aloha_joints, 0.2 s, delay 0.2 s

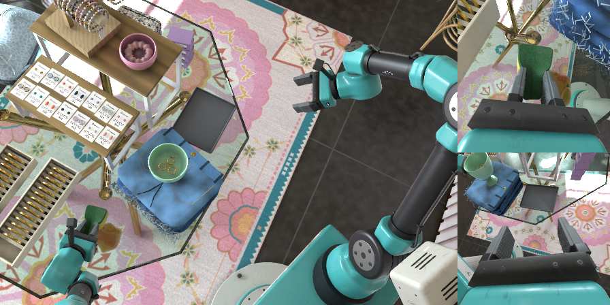R joints 28 10 118 60 40 61, 475 -385 282, 62 53 -57, 64 -76 -1, 79. L joints 25 49 111 -101 -37 -163, 654 290 39, 39 -71 -59, -87 -49 0, 28. Camera 239 305 1482, 19 -32 -93, -71 -70 9
[0.429, 0.862, 1.939, -1.756, -0.639, -2.848, 0.30, 0.485, 0.176, 2.059, 1.054, 0.699, 1.059, 0.84]

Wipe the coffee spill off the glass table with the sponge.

[0.456, 0.859, 1.998, -1.910, -0.668, -2.869, 0.26, 0.483, 0.173, 2.062, 1.056, 0.689, 1.059, 0.84]
